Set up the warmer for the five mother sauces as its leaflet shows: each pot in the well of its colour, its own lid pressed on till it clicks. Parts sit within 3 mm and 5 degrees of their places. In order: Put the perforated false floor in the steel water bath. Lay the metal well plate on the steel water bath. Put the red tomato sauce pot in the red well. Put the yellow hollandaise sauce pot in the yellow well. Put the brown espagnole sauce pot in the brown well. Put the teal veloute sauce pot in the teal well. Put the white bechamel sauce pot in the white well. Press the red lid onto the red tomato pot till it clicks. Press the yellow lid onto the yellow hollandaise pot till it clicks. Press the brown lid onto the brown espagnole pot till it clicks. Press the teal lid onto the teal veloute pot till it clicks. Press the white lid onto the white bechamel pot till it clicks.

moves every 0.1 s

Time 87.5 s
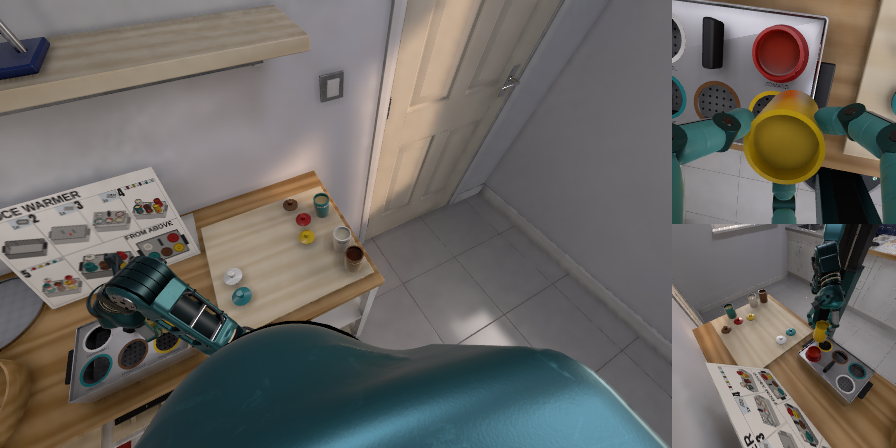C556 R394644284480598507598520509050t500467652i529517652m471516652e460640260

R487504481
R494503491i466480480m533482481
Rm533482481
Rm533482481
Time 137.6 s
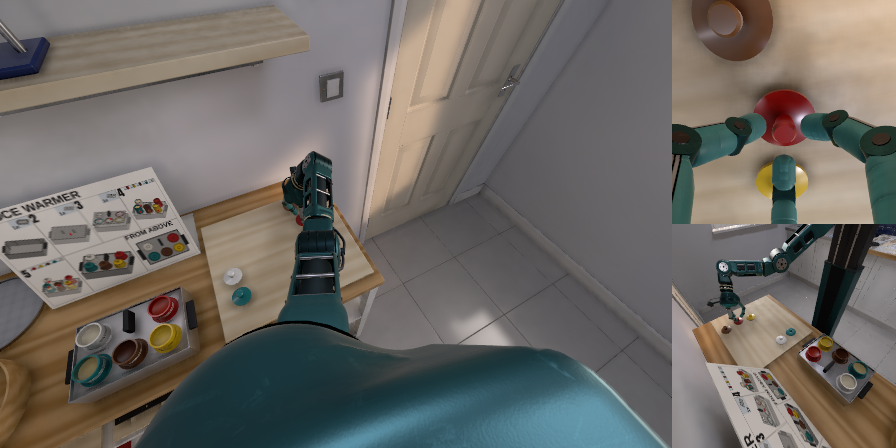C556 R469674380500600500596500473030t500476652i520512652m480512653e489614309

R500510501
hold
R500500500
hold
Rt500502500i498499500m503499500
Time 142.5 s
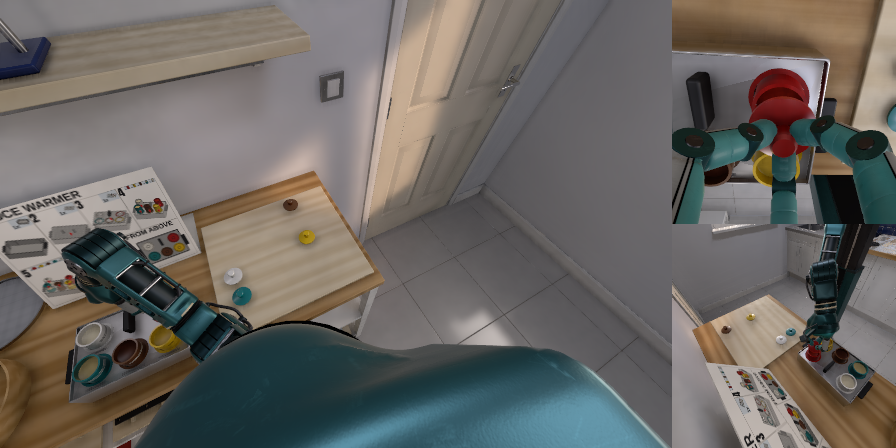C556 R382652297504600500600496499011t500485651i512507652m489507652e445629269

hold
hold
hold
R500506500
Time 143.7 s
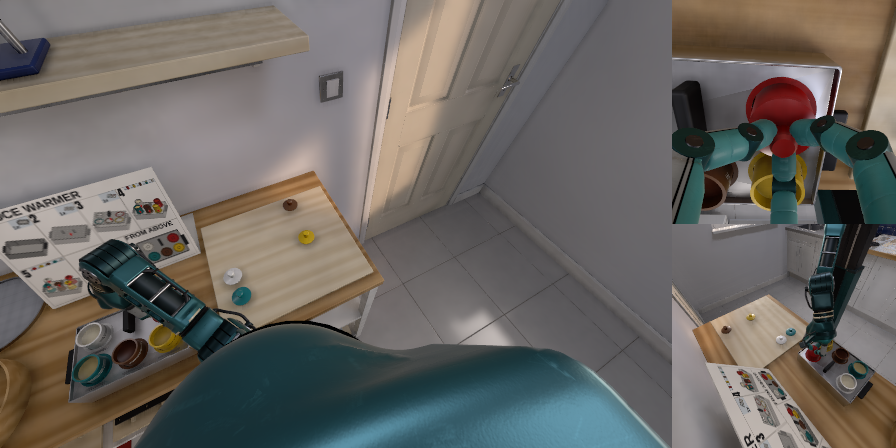C556 R382659297503600500600497499011t500485651i512507652m489507652e448632267

R500504500499500499500
R500501500
R500499500
R500496500
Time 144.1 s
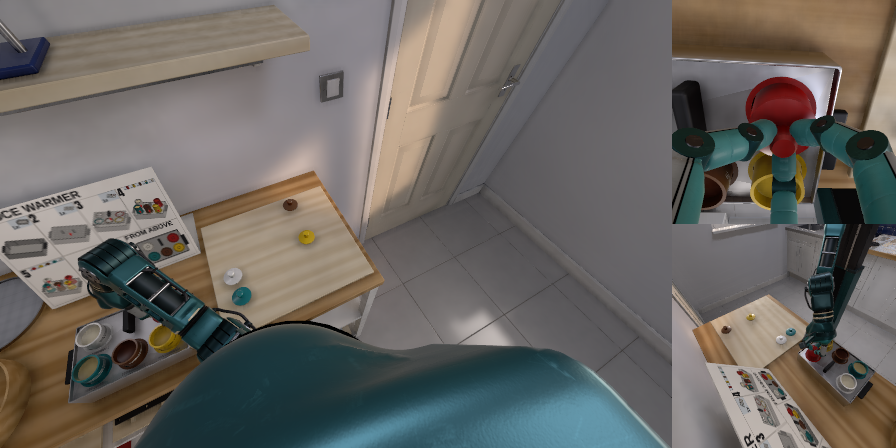C556 R382659297504600499600496499011t500485651i512507652m489507652e448631267

R500493500
R500493500
hold
hold
hold
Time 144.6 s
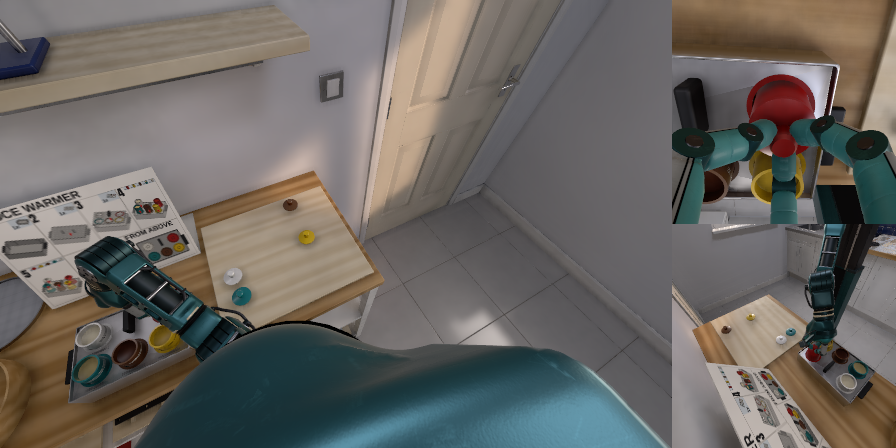C556 R382658297504600499600496499011t500485651i512507652m489507652e447631268

R500503500
R500506500t500519489i475486482m525486482
R501505500t500507497i491495495m509495495
R500501500501500501500t500499500i501500500m499500500
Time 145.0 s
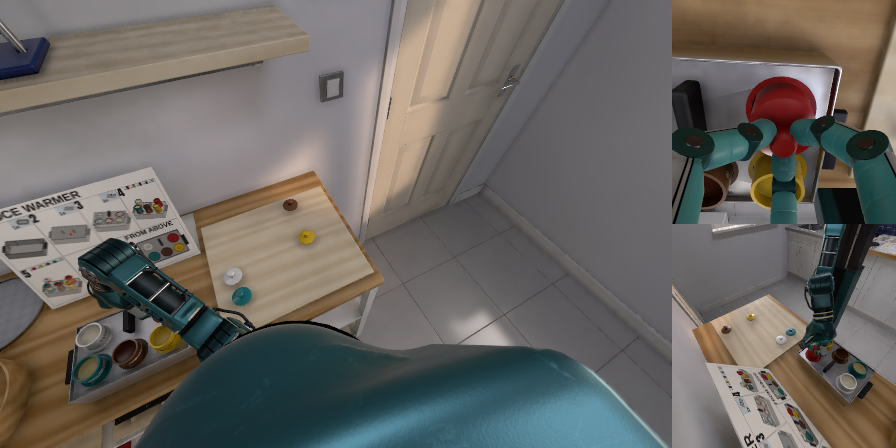C556 R382659297504600499600496499013t500484651i513507652m488507652e448631267

Rt500499500
R500501500500500500500t500498500i501501500m499501500
Rt500498500i501501500m499501500
Rt500496500i503502500m497502500
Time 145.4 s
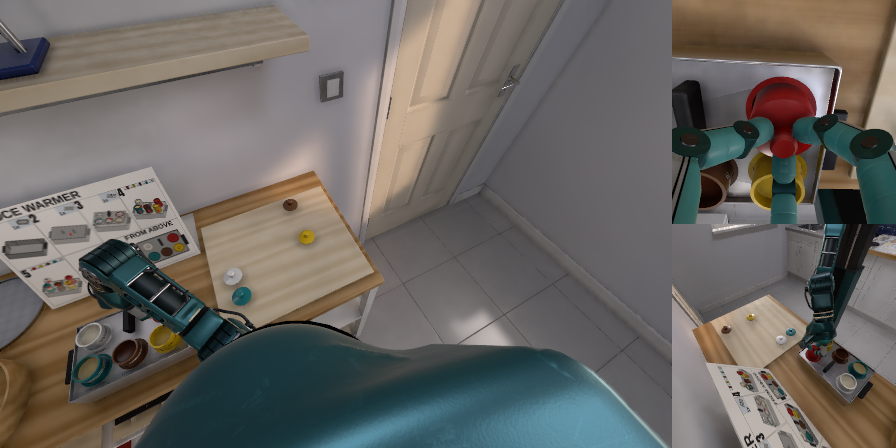C556 R382659297503600499600497499018t500482652i515508652m486508652e448632267

Rt500497499m497502499
Rt500500499
Rt500501500i502501500m497502500
R500498500t500500501i502501500
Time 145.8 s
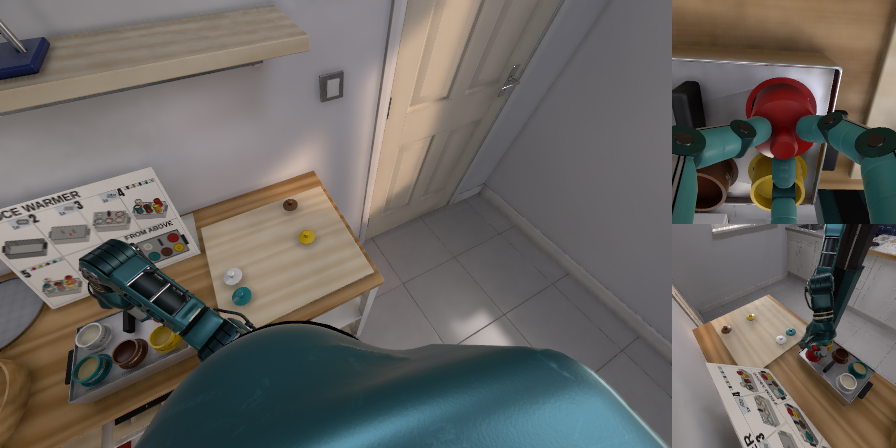C556 R382659297504600499600496499023t500480651i517510652m483510652e448631267

R500492500t500498501
R501483500t500496501i503502500m497502501
R505476503
R512474508500501500500
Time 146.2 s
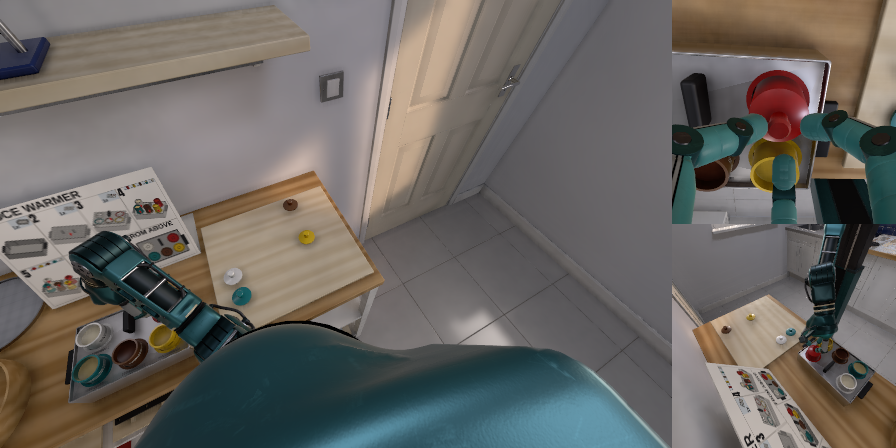C556 R384652298503600500600497499030t500477652i520512652m480512653e447630268

R524481518500502501500
R536491526501502502500
R544499530501502502500
R547501532500503501500
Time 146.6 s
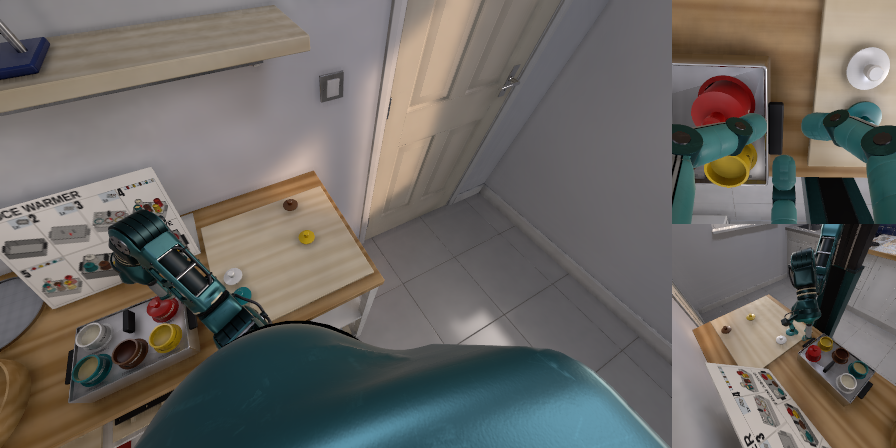C556 R398648309500600501600500495031t500476652i521512652m479512653e453632273

R546502532500503501500
R546504532501503501500
R546505533501502501500
R546505533501502501500
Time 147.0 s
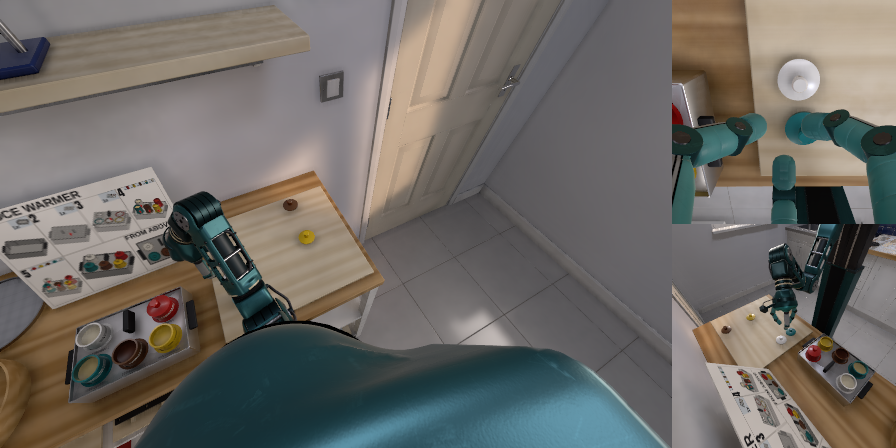C556 R418650322498600502600502492031t500476652i521512652m479512653e464635278

R547506533501503501500
R546507532501503501500
R546508532501503501500
R546508532501503501500
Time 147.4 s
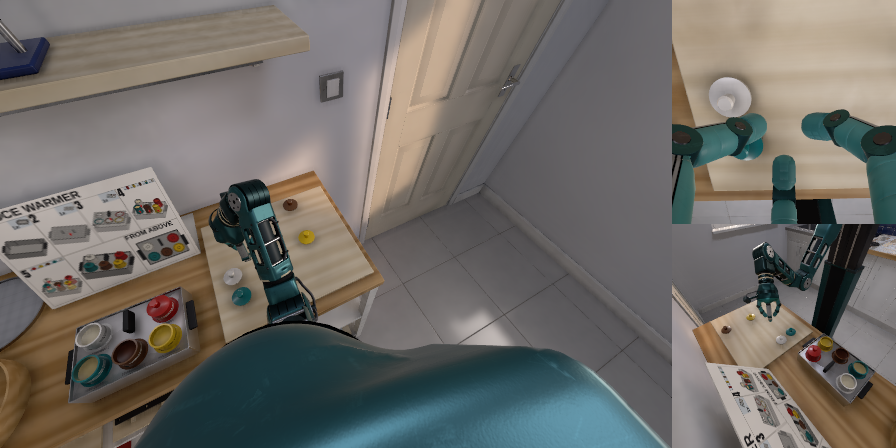C556 R437653336496600503599504488031t500476652i521512652m479512653e475636282

R546509532501503501500
R545509532501502502500
R546511532501502502500
R546511532501503501500
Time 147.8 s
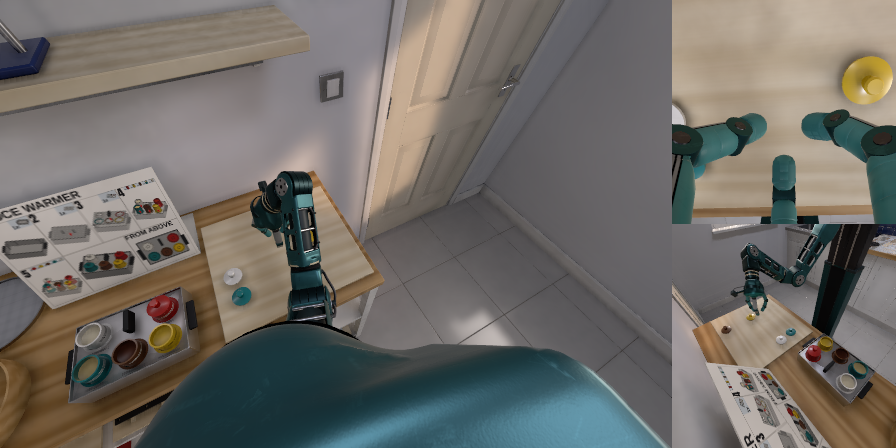C556 R456657349493600504598507484031t500476652i521512652m479512653e484635287

R544511531502503501500
R541511529502502501500
R531510522
R520506514500501500500
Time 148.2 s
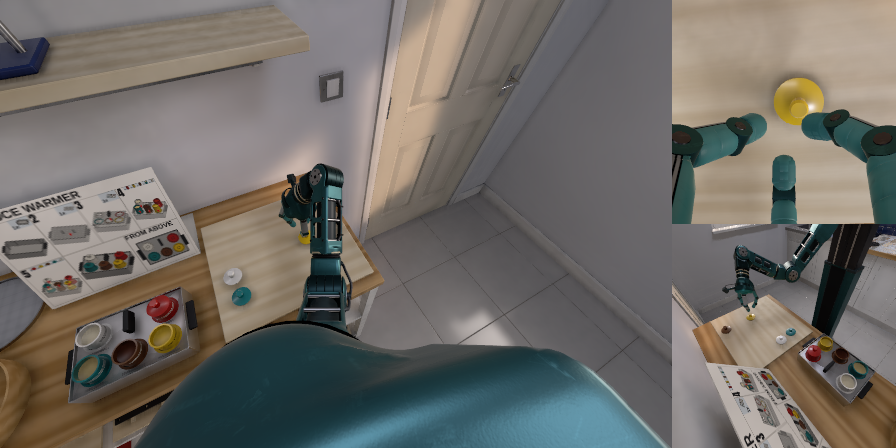C556 R471662360492600505598509482031t500476652i521512652m479512653e492631292

R509502507
R503500502
hold
hold
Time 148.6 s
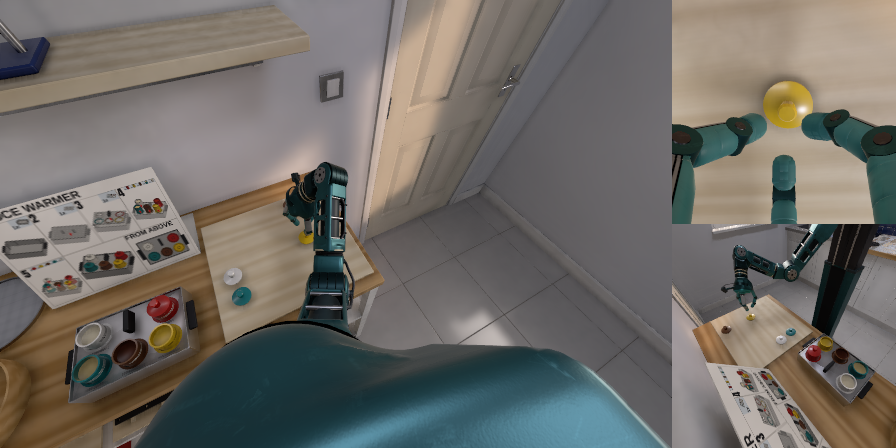C556 R473662361492600505598509481031t500476652i521512652m479512653e494631293

R500508500
R500516500501500500500
R500527500
R500531500
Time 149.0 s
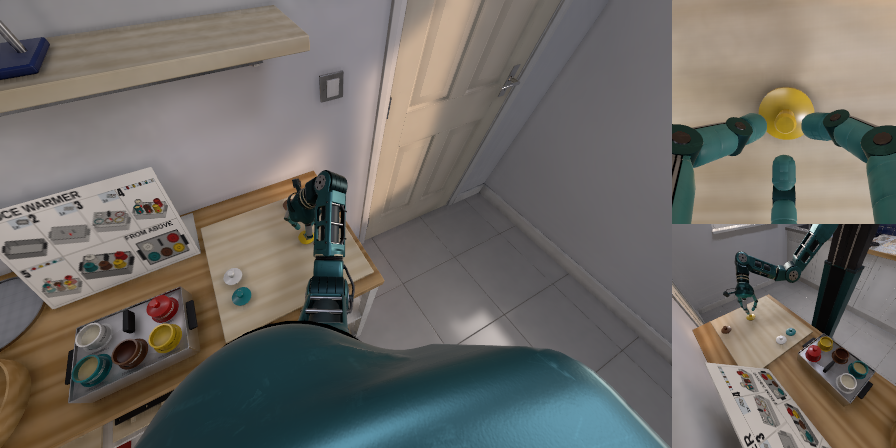C556 R473670361492599506598509481031t500476652i521512652m479512653e494632291

R500529499
R500520500
R500510500
hold
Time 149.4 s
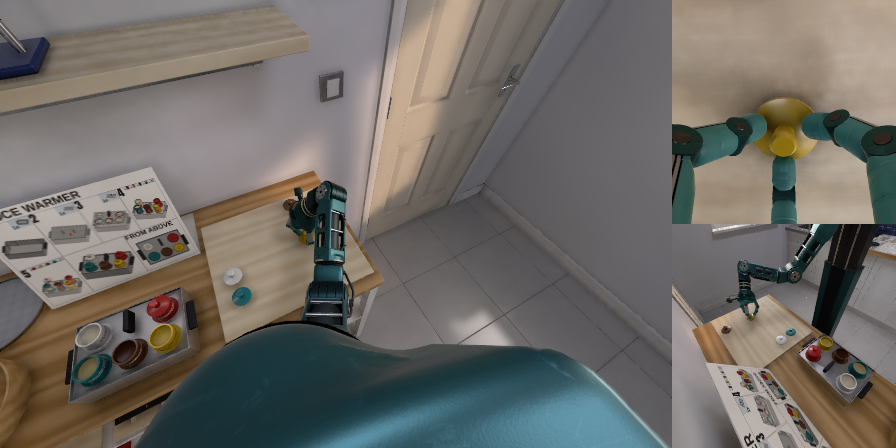C556 R473677361492599506598509481031t500476652i521512652m479512653e493634289

hold
Rt500502500i498499500m503498500
Rt500505500i496498500m505497500
hold
Rt500505500i496498500m505497499
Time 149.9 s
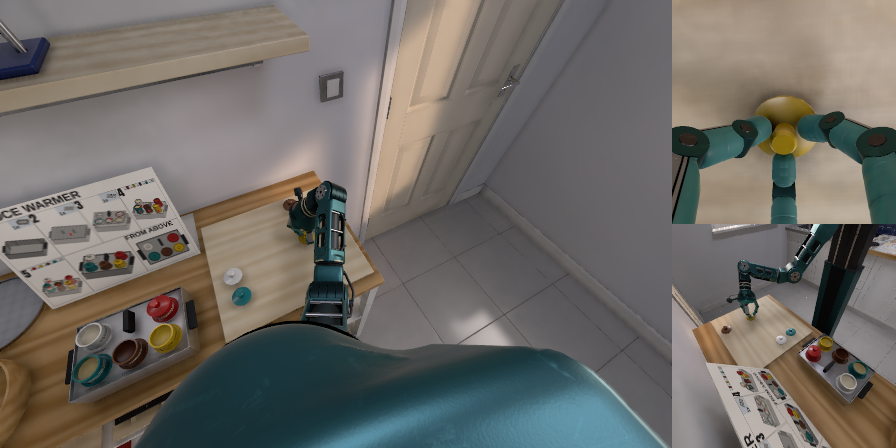C556 R473677361492599506598509481023t500481652i517510652m483510653e493634289

Rt500505500i496497500m506497499
Rt500505500i496497500
R500500501t500499500i496497500m505497500
R500496500i500500499
